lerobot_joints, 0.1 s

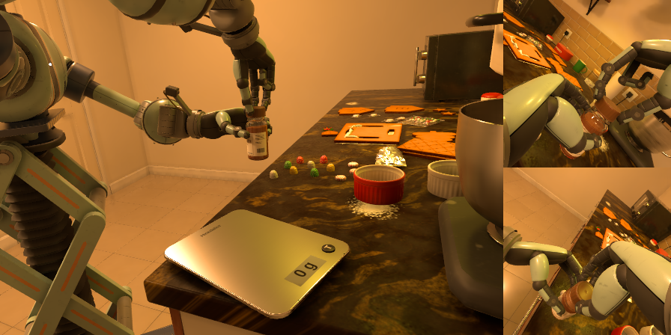R joints -38 111 40 111 113 -48 -13, 507 -310 174, 0 0 -100, 72 69 0, 30, tips 14 22 124, 25 66 125, 5 68 126, -10 43 55. L joints 56 -5 -83 92 -20 -56 153, 506 -307 124, 26 -94 -20, -97 -25 -7, 36, tips 16 -19 125, 21 -70 125, 4 -69 125, -12 -65 121. Torso joints 417. Camera 269 -941 281, 31 89 -33, 93 -36 -9
{"right_j1.pos": -37.7, "right_j2.pos": 111.2, "right_j3.pos": 40.4, "right_j4.pos": 111.1, "right_j5.pos": 113.1, "right_j6.pos": -47.8, "right_j7.pos": -13.2, "right_grip.pos": 31, "right_thumb_x.pos": 13.5, "right_thumb_y.pos": 22.3, "right_thumb_z.pos": 124.2, "right_index_x.pos": 25.2, "right_index_y.pos": 66.0, "right_index_z.pos": 125.4, "right_middle_x.pos": 4.8, "right_middle_y.pos": 68.1, "right_middle_z.pos": 125.9, "right_ring_x.pos": -10.0, "right_ring_y.pos": 43.1, "right_ring_z.pos": 55.3, "left_j1.pos": 56.0, "left_j2.pos": -5.1, "left_j3.pos": -82.8, "left_j4.pos": 91.7, "left_j5.pos": -19.9, "left_j6.pos": -56.4, "left_j7.pos": 153.3, "left_grip.pos": 37, "left_thumb_x.pos": 16.1, "left_thumb_y.pos": -18.9, "left_thumb_z.pos": 124.7, "left_index_x.pos": 21.2, "left_index_y.pos": -69.9, "left_index_z.pos": 125.3, "left_middle_x.pos": 4.3, "left_middle_y.pos": -69.0, "left_middle_z.pos": 125.3, "left_ring_x.pos": -12.3, "left_ring_y.pos": -64.8, "left_ring_z.pos": 121.1, "t1.pos": 416.9}

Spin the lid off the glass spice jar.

{"right_j1.pos": -37.5, "right_j2.pos": 111.3, "right_j3.pos": 40.4, "right_j4.pos": 111.1, "right_j5.pos": 112.8, "right_j6.pos": -47.7, "right_j7.pos": -12.4, "right_grip.pos": 29, "right_thumb_x.pos": 13.0, "right_thumb_y.pos": 21.7, "right_thumb_z.pos": 124.2, "right_index_x.pos": 25.2, "right_index_y.pos": 66.9, "right_index_z.pos": 125.4, "right_middle_x.pos": 5.4, "right_middle_y.pos": 68.6, "right_middle_z.pos": 125.9, "right_ring_x.pos": -10.0, "right_ring_y.pos": 42.7, "right_ring_z.pos": 55.7, "left_j1.pos": 55.9, "left_j2.pos": -5.1, "left_j3.pos": -82.9, "left_j4.pos": 91.7, "left_j5.pos": -20.1, "left_j6.pos": -56.4, "left_j7.pos": 153.5, "left_grip.pos": 21, "left_thumb_x.pos": 17.2, "left_thumb_y.pos": -61.8, "left_thumb_z.pos": 107.7, "left_index_x.pos": 20.3, "left_index_y.pos": -45.8, "left_index_z.pos": 117.1, "left_middle_x.pos": 4.6, "left_middle_y.pos": -55.4, "left_middle_z.pos": 120.7, "left_ring_x.pos": -12.5, "left_ring_y.pos": -59.8, "left_ring_z.pos": 119.8, "t1.pos": 416.9}
